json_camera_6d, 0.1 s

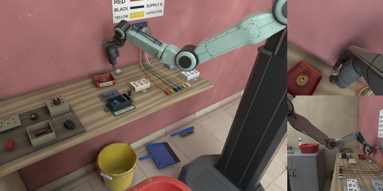R -182 -190 1237, -3 82 57, -47 -52 72, 9, tips 19 36 148, 21 77 150, 8 52 87, -13 48 78. Base. Camera 651, 3 -82 -57
{"arm": {"position": [-0.182, -0.190, 1.237], "rotation": [-0.885, 0.245, -0.397, -0.465, -0.521, 0.715], "gripper": 0.009, "thumb": [0.019, 0.036, 0.148], "index": [0.021, 0.077, 0.150], "middle": [0.008, 0.052, 0.087], "ring": [-0.013, 0.048, 0.078]}, "base": [0.000, 0.000, 0.000]}

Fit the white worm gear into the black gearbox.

{"arm": {"position": [-0.161, -0.207, 1.270], "rotation": [-0.885, 0.245, -0.396, -0.464, -0.522, 0.715], "gripper": 0.010, "thumb": [0.020, 0.036, 0.148], "index": [0.020, 0.076, 0.150], "middle": [0.008, 0.052, 0.089], "ring": [-0.013, 0.048, 0.079]}, "base": [0.000, 0.000, 0.000]}
